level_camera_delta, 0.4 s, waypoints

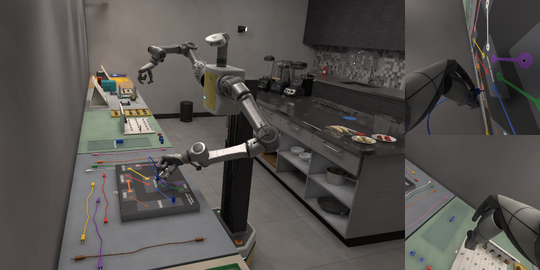R -382 352 2128, 3 100 -7, -92 0 -40, 14, tips 16 29 122, 18 72 124, 7 47 80, -11 43 72. L -183 659 1312, -58 57 -58, 75 9 -65, 0, tips 18 -39 122, 20 -62 124, 7 -48 68, -11 -47 60. Base. Camera 759, 1 32 95, 100 -4 0

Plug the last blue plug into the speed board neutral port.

R499501500500500500501t500500500i500500500m500500500r500500500 L501520501500500500500t502485493i502514493m500499498r500499498 B500500500
